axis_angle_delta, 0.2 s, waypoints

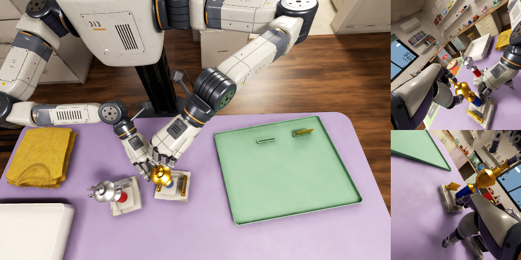R 504 96 40, 27 4 -96, 72 65 23, 96, tips 15 -12 123, 21 106 124, 4 107 125, -13 107 122, -28 104 102. L 538 178 217, 23 -25 -94, -63 70 -34, 22, tips 15 -23 124, 15 -75 126, 7 -44 74, -10 -40 66, -21 -39 60. Base. Camera 702 288 700, -44 -5 -89, 0 100 -6

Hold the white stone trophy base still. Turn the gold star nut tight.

right position: 0.0 -0.1 -0.6; rotation: -0.60 0.80 -0.08 1.6; thumb: 0.0 0.0 0.0; index: 0.0 0.0 0.1; middle: 0.1 -0.4 0.1
left position: 1.5 1.8 -0.1; rotation: 0.00 1.00 -0.02 0.2; gripper: 2.0; thumb: 0.0 0.0 0.0; index: 0.0 0.5 0.0; middle: 0.0 0.0 -0.1; ring: 0.0 0.0 0.0; little: 0.0 0.0 0.0
base: 0.0 0.0 0.0
